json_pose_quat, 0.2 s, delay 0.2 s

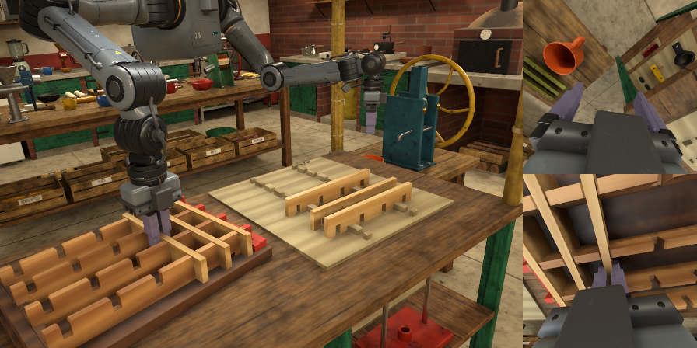R 262 -692 56, 0 0 -100, -46 -89 0, 11. L 607 117 68, 0 0 -100, 0 -100 0, 94. Base. Camera 661 -1262 435, -29 88 -36, 95 29 -6
{"right": {"position": [0.262, -0.692, 0.056], "rotation": [0.001, -0.971, 0.239, 0.001], "gripper": 0.011}, "left": {"position": [0.607, 0.117, 0.068], "rotation": [0.000, 1.000, 0.000, 0.000], "gripper": 0.094}, "base": [0.000, 0.000, 0.000]}

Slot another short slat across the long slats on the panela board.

{"right": {"position": [0.262, -0.692, 0.054], "rotation": [0.000, -0.971, 0.239, 0.001], "gripper": 0.028}, "left": {"position": [0.607, 0.118, 0.068]}}
